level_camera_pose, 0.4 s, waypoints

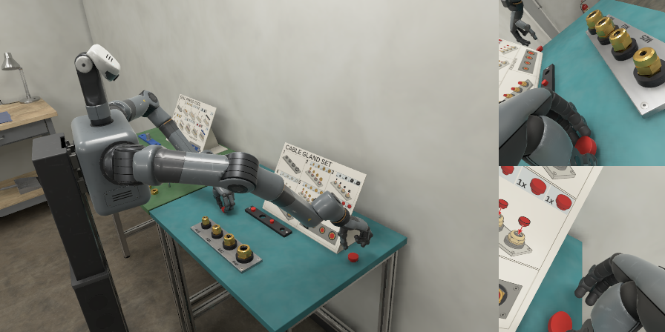R 276 887 1107, 0 100 -1, 96 0 28, 42, tips 17 17 123, 26 76 124, 6 76 124, -13 40 67. L -194 935 1474, 0 100 0, -72 0 69, 20, tips 17 -29 123, 25 -66 124, 6 -66 125, -13 -40 64. Base. Camera 959, -4 45 89, 100 9 0
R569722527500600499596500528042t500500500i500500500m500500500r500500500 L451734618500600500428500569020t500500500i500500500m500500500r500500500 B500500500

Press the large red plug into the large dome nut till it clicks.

Rt500499500i501501500m500501500 L451727617501600500428501570005t501489498i500504498m500506498r500500495
